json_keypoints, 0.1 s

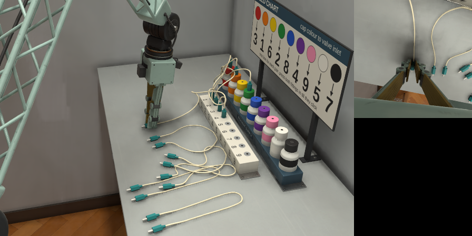R 601 -462 875, -1 14 -99, -99 -11 0, 14. Base. Camera -559 -277 1630, 82 -19 -54, -24 -97 -1
{"arm": {"points": [602.7, -479.4, 993.9, 618.0, -460.6, 875.1, 583.8, -464.3, 875.1]}, "base": [0.0, 0.0, 0.000]}

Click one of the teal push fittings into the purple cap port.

{"arm": {"points": [602.9, -478.4, 1005.0, 611.1, -461.3, 886.1, 590.8, -463.5, 886.1]}}
